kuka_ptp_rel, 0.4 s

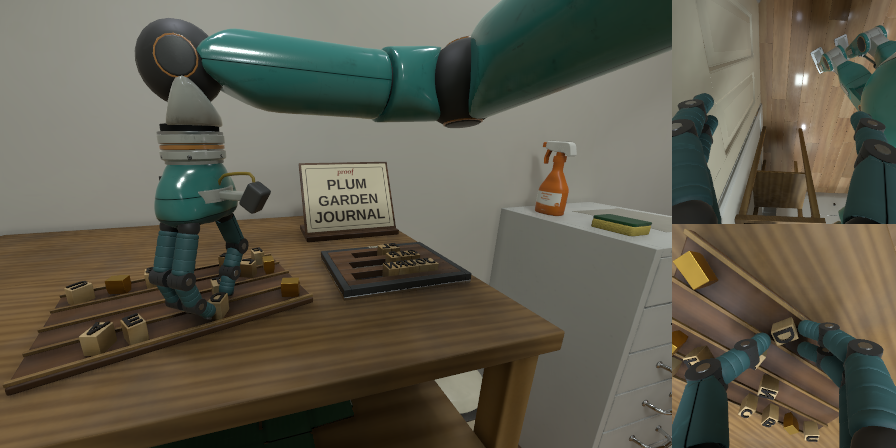R joints 81 59 -59 106 81 -92 -51, 475 -180 34, 0 0 -100, -42 91 0, 26, tips 0 -22 146, 12 22 147, -12 21 146. L joints -42 95 105 140 -47 109 -64, 194 339 275, 1 0 -100, -50 -87 -1, 126, tips 0 75 145, 12 -74 147, -12 -74 147. Torso joints 436. Base. Head -46 16. Camera 169 -67 200, 67 -69 -27, -72 -70 0

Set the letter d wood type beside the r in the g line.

R: GRIP(14.6)
R: SET_thumb({thumb_x 0.0, thumb_y 4.7, thumb_z -0.1})
R: SET_index({index_x 0.0, index_y -6.9, index_z -0.1})
R: SET_middle({middle_x 0.0, middle_y -5.8, middle_z 0.2})
